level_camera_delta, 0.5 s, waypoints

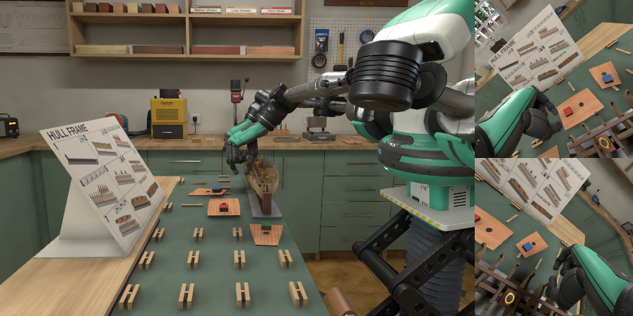R 5 218 1107, 5 100 0, -100 5 -4, 5, tips 18 33 106, 18 62 108, 6 43 74, -10 40 66, -22 39 60. L 11 201 850, -2 100 4, 100 2 4, 4, tips 15 -33 124, 16 -60 125, 6 -43 74, -10 -40 66, -22 -39 60. Base. Camera 335, 0 19 98, 100 -1 0

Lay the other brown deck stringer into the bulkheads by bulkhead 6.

R398535334501501507501t499501501i500500500m500500500r500500500l500500500 L400531333507499504501t500500500i500500500m500500499r500500500l500500500
